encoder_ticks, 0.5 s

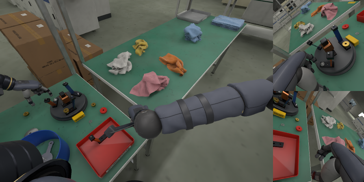R joints 93 2 -109 119 43 -74 95, 363 119 949, 3 -2 -100, 82 57 1, 36, tips 15 21 124, 24 72 125, 6 72 125, -10 40 66, -21 40 59. L joints 120 105 -131 72 123 -63 -67, 344 644 915, -4 -8 -100, -90 43 1, 51, tips 15 -1 126, 15 -90 126, 7 -43 74, -10 -40 66, -22 -39 60. Torso joints 730. Base. Head 20 48. Camera 124 27 1440, 63 23 -74, 34 -94 0
3104,2070,808,3407,2541,1210,3125,36,15,21,124,24,72,125,6,72,125,-10,40,66,-21,40,59,3413,3245,557,2863,3452,1336,1282,51,15,-1,126,15,-90,126,7,-43,74,-10,-40,66,-22,-39,60,730,0,0,2048,2277,2593

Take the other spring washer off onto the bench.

3102,2070,806,3407,2538,1210,3126,36,15,21,124,24,72,125,6,72,125,-10,40,66,-21,40,59,3351,3155,478,2888,3563,1471,1176,27,16,-16,107,17,-70,107,7,-43,75,-10,-40,66,-21,-39,60,732,0,0,2048,2276,2593
